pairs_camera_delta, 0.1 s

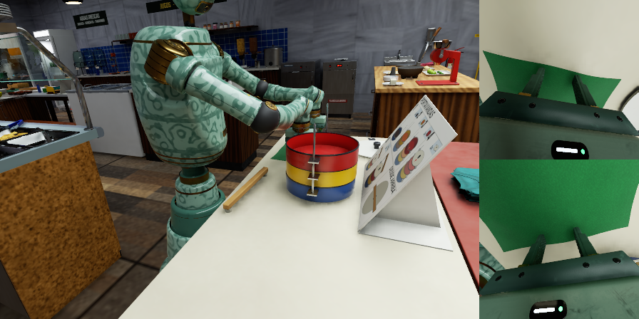R 245 -4 1108, 8 92 38, 90 10 -43, 55. L 339 -85 1288, 8 92 38, 89 11 -43, 55. Base. Camera 446, -7 -92 -38

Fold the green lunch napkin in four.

R: position x=+0 y=+6 z=+2 rotation rx=-0.5 ry=+0.1 rz=-0.1 grip=-10 | L: position x=+0 y=+6 z=+2 rotation rx=-0.1 ry=-0.2 rz=+0.5 grip=-10 | base forward=+0 left=+0 turn_left=+0.0
